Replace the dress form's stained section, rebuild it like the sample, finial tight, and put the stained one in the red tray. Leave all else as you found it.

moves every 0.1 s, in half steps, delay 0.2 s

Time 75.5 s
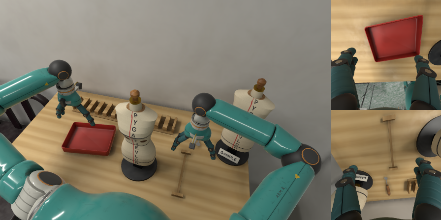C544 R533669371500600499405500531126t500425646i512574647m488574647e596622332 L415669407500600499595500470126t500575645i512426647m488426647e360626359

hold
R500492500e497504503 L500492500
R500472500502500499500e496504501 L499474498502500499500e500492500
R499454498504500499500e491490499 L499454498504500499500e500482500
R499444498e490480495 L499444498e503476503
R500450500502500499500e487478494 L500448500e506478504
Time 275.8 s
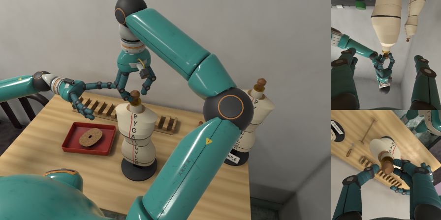C544 R483605376500600500418500443030t500476645i512523647m488523647e533571325 L454621386594500466534500594126t500575646i512426647m488426646e330632379

R498502501500388500500e497496499
R500500500501390497500e500500500
R500500500501390497500e501506504
R497500499500396500500
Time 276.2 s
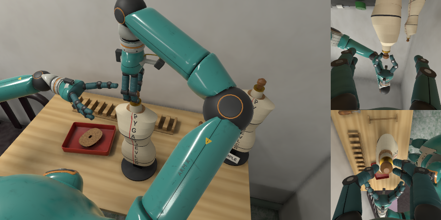C544 R482605376500600500488500401030t500476645i512523647m488523647e533570325 L454621386594500466534500594126t500575646i512426647m488426646e330631378

R497500499500436500500
R501502502500478500500
R500500500
hold
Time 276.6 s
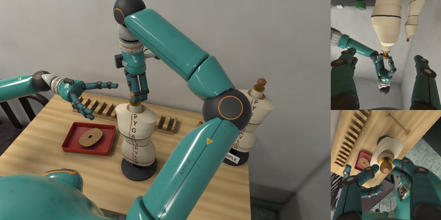C544 R482605375500600500546500411030t500476645i512523647m488523647e533572327 L454621386594500466534500594126t500575646i512426647m488426646e330631378

Rt500504500i500495500m500495500
Rt500505500m500494500
Rt500505500i500494500m500494500
R500500500500502500500t500505500i500494500m500497500
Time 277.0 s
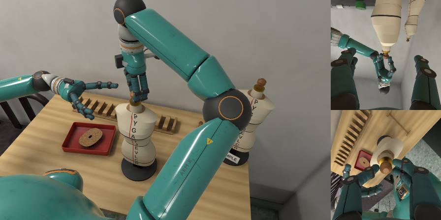C544 R482605375500600500546500411026t500478645i512521647m488521647e533573327 L454621386594500466534500594126t500575646i512426647m488426646e330631378

R500500500500506500500t500499500i500494500m500499499
R500500500500518500500t500505498i500496498m500494498
R501500502500534500500t500515494i500490496m500487495
R501500502500564500500t500521491i500488494m500484494e497486491
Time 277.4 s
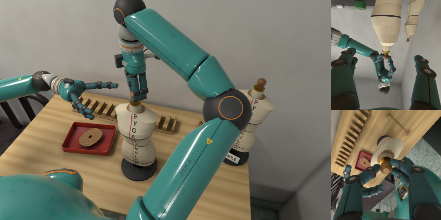C544 R482605375500600500543500410022t500479646i512517647m488519647e533572327 L454621386594500466534500594126t500575646i512426647m488426646e330631378

R502500499500592500500t500519492i500488495e496476482
R502500499500604500500
R502498499501608502500e494478485
R500498500501608502500
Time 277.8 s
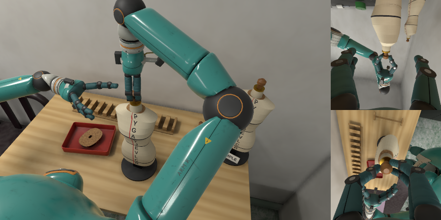C544 R482605376500600500490500401018t500481645i512515646m488517647e533570325 L454621386594500466534500594126t500575646i512426647m488426646e330632379

R500500500500608500500e491476482 Le500500500
R500502500498608501500
R502498499501608502500e489476483
R502500499501608502500
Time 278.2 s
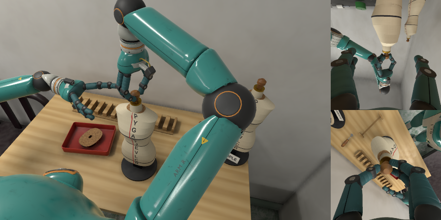C544 R482605376500600500420500440018t500481645i512515646m488517647e531565321 L454621386594500466534500594126t500575646i512426647m488426646e330631378

R501500497500606500500e491480482
R501500497498606501500
R499500498500608500500e485476482
R499500498500608500500
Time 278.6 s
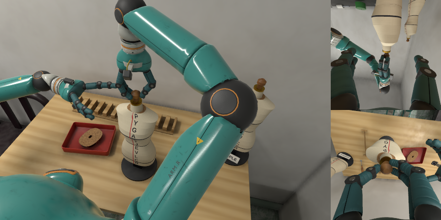C544 R483605375500600500401500517018t500481645i512515646m488517647e529561317 L454621386594500466534500594126t500575646i512426647m488426646e330631378

R497500499500608500500
R500500500498608501500
R500500500498608501500e495496498
R499500498500608500500e501502502
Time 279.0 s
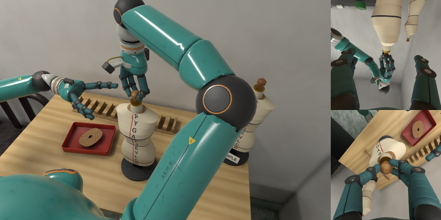C544 R483605375500600500445500584018t500481645i512515646m488517646e526556314 L454621386594500466534500594126t500575646i512426647m488426646e330631378

R499500498500608500500e503502501
R499500498500608500500e499500503
R497500499498608501500
R498500501498608501500e498500501
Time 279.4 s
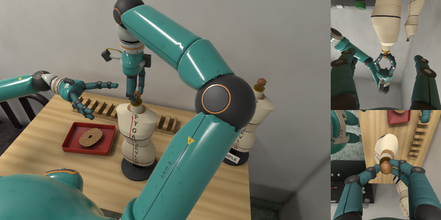C544 R482605375500600500523500597018t500481645i512515646m488517646e526556314 L454621386594500466534499594126t500575646i512426647m488426646e330631378

R498500501500608500500e504506505
R500500500500608500500
R500500500501608502500e500500500
R498500501501608502500
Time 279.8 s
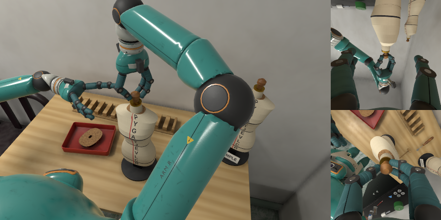C544 R482605375500600500587500549018t500481645i512515646m488517646e526556314 L454621386594500466534500594126t500575646i512426647m488426646e330631378

R501500502498606501500
R498500501498606501500
R498500501500600500500
R500500500500562500500
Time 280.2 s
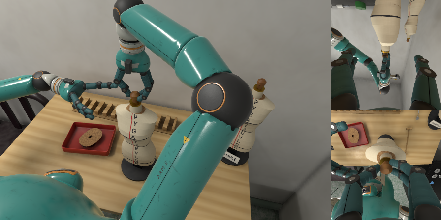C544 R482605375500600500596500471018t500481645i512515646m488517647e524554313 L454621386594500466534500594126t500575646i512426647m488426646e330631379

R500500500500522500500
hold
hold
R500500500500498500500t500514495i500491497m500489496
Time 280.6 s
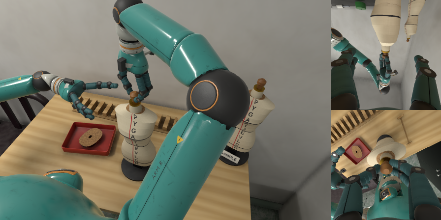C544 R482605375500600500578500437018t500481645i512515646m488517646e522552311 L454621386594500466534500594126t500575646i512426647m488426646e330631379

R500500500500488500500t500505498i500497499m500496499
R498500501500450500500t500499500i500501500m500501500e506506504
R497500499500412500500t500498500i500502500m500502500
R499500498500394500500t500497500i500503500m500503500
R501500497502390499500t500497500i500503500m500503500e520520514
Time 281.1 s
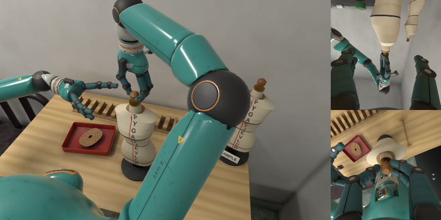C544 R482605375500600500587500451021t500480645i512516646m488518647e522553312 L454621386594500466534500594126t500575646i512426647m488426646e330631379

R501500497502390499500
R499498496500388500500t500499500
R502502499499390498500t500501500e513522519
R503500501500390500500
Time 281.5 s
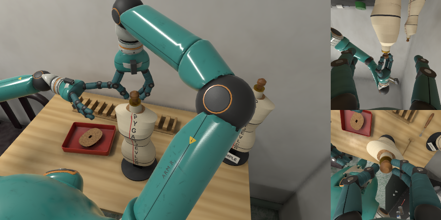C544 R482604375500600501595500531027t500476645i512520646m488522647e527557315 L454621386594500466534499594126t500575646i512426647m488426646e330631378

R502500499500390500500i500502500m500501500
R502500499500390500500e510520515
R502500499500390500500t500499500
R503500501501390497500
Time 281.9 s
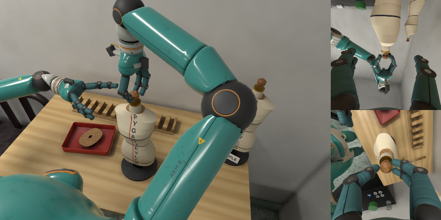C544 R482605375500600500541500591027t500477645i512521646m488522647e530563319 L454621386594500466534500594126t500575646i512426647m488426646e330631379

R501500502501390497500e506520517
R501500502499388498500i500501500
R501500502500388500500e506520515
R501502502500390500500e504516511
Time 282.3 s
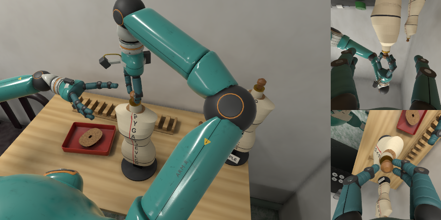C544 R482605375500600500459500591029t500476645i512522647m488523647e532567323 L454621386594500466534500594126t500575646i512426647m488426646e330631379

R501500502499390498500e499502503
R500498500499390498500e494496502
R498498501500390500500e497496499
R499504503499390498500e499502503
